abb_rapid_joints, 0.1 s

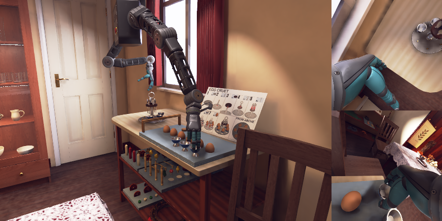R joints 31 64 -114 39 -102 29 -54, 169 -809 69, -1 0 -100, -40 -92 1, 54, tips 15 12 125, 24 81 126, 6 81 125, -10 40 66. L joints -39 19 -7 138 9 -104 12, 143 242 243, -70 11 -71, -71 5 70, 96, tips 15 12 123, 21 -106 124, 4 -106 125, -13 -107 122. Torso joints 674. Base. Camera -224 -1690 436, 27 94 -21, 96 -28 -1
T_ROB_R: MoveAbsJ [31.2,63.5,-114.2,39.3,-102.0,28.8,-53.8], vmax, fine, tool0;
T_ROB_R: g_MoveTo 53.5;
T_ROB_R: Set_thumb [15.1,12.3,124.8];
T_ROB_R: Set_index [24.1,81.0,125.8];
T_ROB_R: Set_middle [6.1,80.5,125.5];
T_ROB_R: Set_ring [-9.8,40.3,66.0];
T_ROB_L: MoveAbsJ [-38.9,18.6,-7.2,137.9,9.1,-104.1,12.2], vmax, fine, tool0;
T_ROB_L: g_MoveTo 96.0;
T_ROB_L: Set_thumb [15.1,12.0,123.1];
T_ROB_L: Set_index [21.1,-105.7,124.2];
T_ROB_L: Set_middle [4.0,-106.2,125.3];
T_ROB_L: Set_ring [-12.5,-106.9,121.6];
Set_torso [673.8];
Set_base [0.0,0.0,0.0];

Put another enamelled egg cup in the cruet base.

T_ROB_R: MoveAbsJ [29.9,61.9,-113.6,36.9,-100.4,28.3,-54.9], vmax, fine, tool0;
T_ROB_R: g_MoveTo 37.2;
T_ROB_R: Set_thumb [15.1,20.0,124.3];
T_ROB_R: Set_index [23.6,74.3,125.3];
T_ROB_R: Set_middle [6.1,73.8,124.9];
T_ROB_R: Set_ring [-9.8,39.8,65.7];
T_ROB_L: MoveAbsJ [-39.0,18.6,-7.1,137.9,9.2,-104.1,12.1], vmax, fine, tool0;
T_ROB_L: Set_thumb [15.0,11.9,123.1];
T_ROB_L: Set_index [21.1,-105.6,124.2];
T_ROB_L: Set_ring [-12.6,-106.9,121.5];
